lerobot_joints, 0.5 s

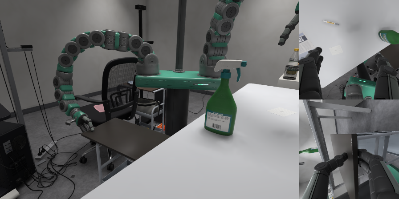R joints 60 27 2 20 51 25 14, 462 -456 613, 45 79 -41, -21 -36 -91, 6, tips 0 -10 143, 12 13 146, -12 13 146. L joints 17 6 5 18 -9 29 85, 535 419 1087, 0 0 -100, 25 -97 0, 126, tips 0 75 145, 12 -74 147, -12 -74 147. Camera 1280 -12 1097, -94 -14 -32, -15 99 0
{"right_j1.pos": 60.1, "right_j2.pos": 27.4, "right_j3.pos": 2.2, "right_j4.pos": 20.5, "right_j5.pos": 50.6, "right_j6.pos": 24.9, "right_j7.pos": 13.8, "right_grip.pos": 5, "right_thumb_x.pos": 0.0, "right_thumb_y.pos": -10.4, "right_thumb_z.pos": 143.4, "right_index_x.pos": 11.5, "right_index_y.pos": 12.9, "right_index_z.pos": 146.4, "right_middle_x.pos": -11.5, "right_middle_y.pos": 12.8, "right_middle_z.pos": 146.5, "left_j1.pos": 16.5, "left_j2.pos": 6.4, "left_j3.pos": 4.7, "left_j4.pos": 18.2, "left_j5.pos": -8.8, "left_j6.pos": 29.2, "left_j7.pos": 85.3, "left_grip.pos": 100, "left_thumb_x.pos": 0.0, "left_thumb_y.pos": 75.1, "left_thumb_z.pos": 145.4, "left_index_x.pos": 11.5, "left_index_y.pos": -74.1, "left_index_z.pos": 146.5, "left_middle_x.pos": -11.5, "left_middle_y.pos": -74.1, "left_middle_z.pos": 146.5}

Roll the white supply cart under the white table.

{"right_j1.pos": 56.4, "right_j2.pos": 27.2, "right_j3.pos": 1.5, "right_j4.pos": 21.1, "right_j5.pos": 52.5, "right_j6.pos": 24.3, "right_j7.pos": 12.6, "right_grip.pos": 0, "right_thumb_x.pos": 0.0, "right_thumb_y.pos": 15.6, "right_thumb_z.pos": 128.5, "right_index_x.pos": 11.5, "right_index_y.pos": -13.5, "right_index_z.pos": 132.3, "right_middle_x.pos": -11.5, "right_middle_y.pos": -13.1, "right_middle_z.pos": 132.5, "left_j1.pos": 16.5, "left_j2.pos": 6.4, "left_j3.pos": 4.7, "left_j4.pos": 18.2, "left_j5.pos": -8.8, "left_j6.pos": 29.2, "left_j7.pos": 85.3, "left_grip.pos": 100, "left_thumb_x.pos": 0.0, "left_thumb_y.pos": 75.2, "left_thumb_z.pos": 145.4, "left_index_x.pos": 11.5, "left_index_y.pos": -74.1, "left_index_z.pos": 146.5, "left_middle_x.pos": -11.5, "left_middle_y.pos": -74.1, "left_middle_z.pos": 146.5}
